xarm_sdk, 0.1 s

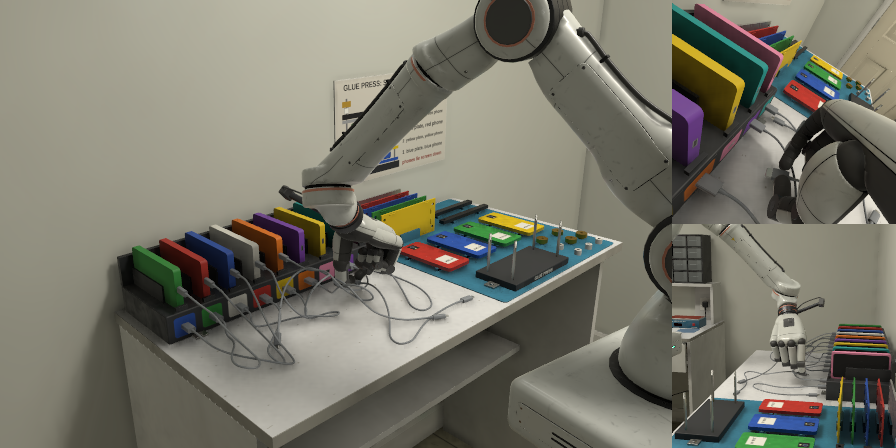R 671 86 27, 16 1 -99, 25 -97 4, 2, tips 24 49 155, 27 80 158, 9 64 89, -15 61 79, -31 59 72. Base. Camera -288 748 572, 79 -51 -34, -55 -84 -2
arm.set_servo_cartesian([670.6, 85.6, 27.1, 178.0, -8.9, 15.0])
arm.set_gripper_position(10)
arm.move_thumb(24.0, 48.9, 154.6)
arm.move_index(26.7, 79.6, 157.8)
arm.move_middle(9.5, 63.9, 88.7)
arm.move_ring(-14.7, 60.8, 79.3)
arm.move_little(-31.2, 59.5, 72.1)
base.move(0.0, 0.0, 0.0)

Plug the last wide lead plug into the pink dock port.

arm.set_servo_cartesian([684.9, 87.9, 26.6, 178.4, -12.3, 12.1])
arm.set_gripper_position(0)
arm.move_thumb(28.5, 76.4, 139.1)
arm.move_index(31.0, 54.1, 140.3)
arm.move_middle(9.5, 63.9, 90.6)
arm.move_ring(-14.7, 60.8, 81.3)
arm.move_little(-30.2, 58.5, 74.0)
